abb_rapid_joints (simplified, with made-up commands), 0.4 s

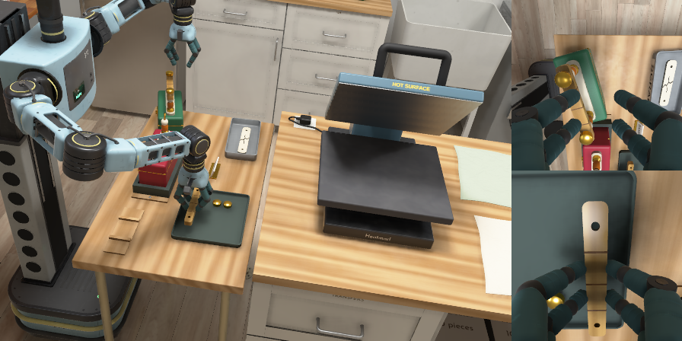R joints 90 44 -103 95 -91 77 51, 500 -192 48, 1 0 -100, -100 -1 -1, 16, tips 18 -17 130, 19 15 130, -19 16 130, -19 -17 130. L joints 114 72 -88 124 -69 106 55, 361 267 261, 0 0 -100, 100 -1 0, 35, tips 18 26 131, 19 -25 131, -19 -25 131, -19 25 131. Torso joints 653. Base. Camera 736 -1334 1090, -4 79 -61, 99 12 9
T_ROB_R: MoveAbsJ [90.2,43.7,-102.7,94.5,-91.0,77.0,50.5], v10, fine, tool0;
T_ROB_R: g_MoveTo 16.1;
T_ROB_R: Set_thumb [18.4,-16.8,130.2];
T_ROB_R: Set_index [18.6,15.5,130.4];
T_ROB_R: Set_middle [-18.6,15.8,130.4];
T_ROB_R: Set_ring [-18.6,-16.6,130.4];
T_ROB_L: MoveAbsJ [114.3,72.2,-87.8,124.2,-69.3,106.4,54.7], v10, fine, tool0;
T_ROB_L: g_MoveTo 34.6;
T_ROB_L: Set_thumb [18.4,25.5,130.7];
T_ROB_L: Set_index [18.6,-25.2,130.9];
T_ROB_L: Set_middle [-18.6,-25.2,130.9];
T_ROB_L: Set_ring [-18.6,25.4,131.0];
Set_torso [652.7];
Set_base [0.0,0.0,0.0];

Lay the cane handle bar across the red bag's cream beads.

T_ROB_R: MoveAbsJ [98.2,43.0,-97.9,102.9,-84.8,86.1,58.9], v300, fine, tool0;
T_ROB_R: g_MoveTo 1.1;
T_ROB_R: Set_thumb [18.4,-6.2,126.4];
T_ROB_R: Set_index [18.6,-1.5,123.3];
T_ROB_R: Set_middle [-18.6,-0.9,123.5];
T_ROB_R: Set_ring [-18.6,0.6,123.5];
T_ROB_L: MoveAbsJ [114.0,72.3,-88.0,124.5,-69.6,106.0,54.7], v10, fine, tool0;
T_ROB_L: Set_thumb [18.4,24.9,130.6];
T_ROB_L: Set_index [18.6,-25.3,130.9];
T_ROB_L: Set_middle [-18.6,-25.3,130.9];
T_ROB_L: Set_ring [-18.6,25.0,130.9];
Set_torso [655.1];
Set_base [-0.1,0.0,0.0];
